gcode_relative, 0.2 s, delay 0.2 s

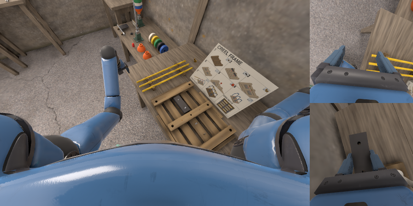R 272 -825 79, -47 -28 -84, -37 92 -10, 50. L 618 236 134, 23 1 -97, 57 -81 13, 94. Base. Head 0 63. Camera 94 -1 725, 45 0 -89, 0 -100 0

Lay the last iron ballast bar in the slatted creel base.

T1 G91 G1 X-8.6 Y-5.7 Z19.7 A-8.3 B-1.1 C-8.0 S39.8
